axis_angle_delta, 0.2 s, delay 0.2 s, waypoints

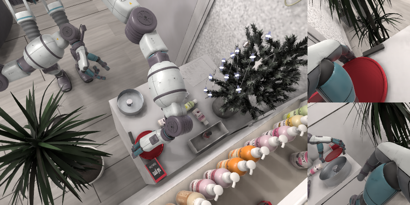R 518 147 55, 61 61 -51, 71 -71 0, 21, tips 21 29 153, 22 87 155, 9 54 93. L 949 168 4, 0 7 -100, 1 100 7, 119, tips 22 21 147, 30 -137 148, 6 -139 148. Camera 1056 7 932, -28 29 -91, 52 85 11

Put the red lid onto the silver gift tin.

right position: 0.0 0.1 -0.1; gripper: 2.1; thumb: 0.0 0.0 0.0; index: 0.0 0.0 0.0; middle: 0.0 0.0 0.0
left position: 0.0 0.0 0.6; rotation: -0.99 0.13 -0.08 0.6; thumb: 0.0 -0.6 0.2; index: 0.0 0.3 0.2; middle: 0.0 0.2 0.1
